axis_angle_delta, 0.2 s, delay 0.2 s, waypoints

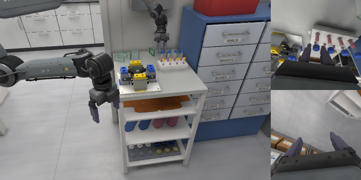R 463 14 176, 0 0 -100, 0 100 0, 94. L 229 725 121, 32 -28 -91, 63 77 -1, 33. Base. Camera 915 -310 679, -54 60 -59, 74 67 -1

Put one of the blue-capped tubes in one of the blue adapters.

right position: 0.0 0.0 -0.1
left position: 0.0 0.0 -1.2; rotation: 0.42 -0.06 -0.90 0.6; gripper: 0.0
base: 0.0 0.0 0.0
